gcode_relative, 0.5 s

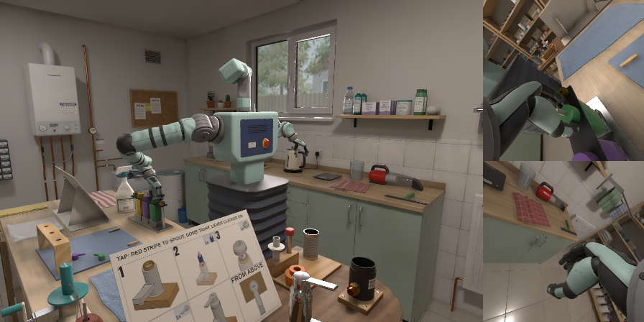R 31 -560 291, 0 0 -100, -72 -69 1, 40, tips 12 13 104, 18 66 105, 3 66 105. L 286 327 144, 0 0 -100, 98 21 0, 31, tips 13 -12 104, 17 -55 104, 4 -56 102. Base. Camera -974 1001 571, 69 -70 -17, -71 -70 -1

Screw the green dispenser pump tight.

T1 G91 G1 X-0.2 Y-0.5 Z-0.1 A0.0 B0.0 C0.0 S40.5
T2 G91 G1 X-11.8 Y-3.2 Z0.9 A0.1 B0.0 C1.4 S28.5
T2 M100 (thumb) 0.0 -2.5 0.1
T2 M100 (index) 1.0 -12.4 2.7
T2 M100 (middle) -1.0 -8.1 3.1
